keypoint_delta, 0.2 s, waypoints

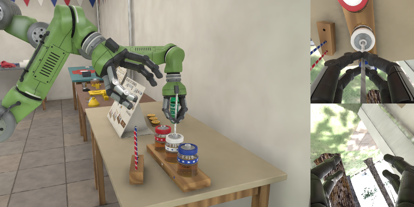R -32 131 647, 73 64 -23, 56 -38 73, 86, tips 19 -51 147, 18 51 147, -18 51 147, -18 -51 147. L 75 331 1014, 3 98 -19, 99 0 17, 0, tips 18 6 146, 18 -7 145, -18 -7 146, -18 5 146. Base. Camera 543, 0 25 97, 100 1 0

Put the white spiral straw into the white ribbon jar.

R500500500498502497503499504t500499500i500500500m500500500r500500500 L500493500500500500500500500t500499499i500503499m500504498r500496498 B500500500
